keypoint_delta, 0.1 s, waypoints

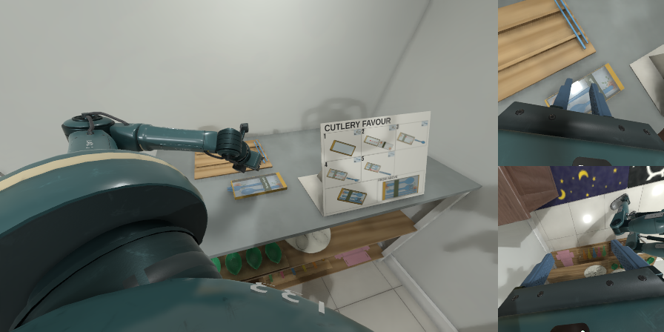R 521 319 -244, -5 98 17, -96 -1 -27, 107. L 11 390 467, 29 79 54, 88 0 -47, 33. Base. Head 45 40. Camera 485, 0 64 77, 100 0 0

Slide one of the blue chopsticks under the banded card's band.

R501500499 L552507573454504528442504491 B500500500 E497500
